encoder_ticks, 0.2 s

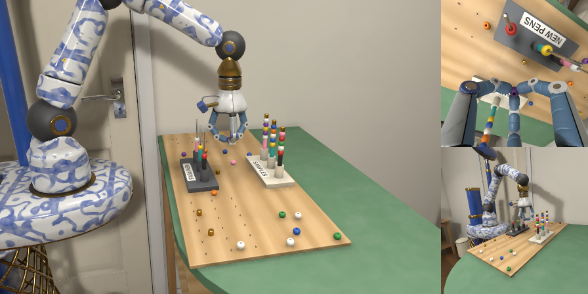R joints -31 23 -43 103 18 60 -106, 497 -26 107, 1 -1 -100, 6 100 -1, 10, tips 0 -13 132, 11 6 132, -12 6 132. Torso joints 488. Base. Camera 275 -876 446, 21 90 -37, 97 -22 1
1693,2315,1555,3221,2254,2732,847,10,0,-13,132,11,6,132,-12,6,132,488,0,0,2048

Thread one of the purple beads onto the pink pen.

1595,2238,1512,3247,2199,2772,1038,0,0,-11,131,7,4,130,-8,5,130,488,0,0,2048
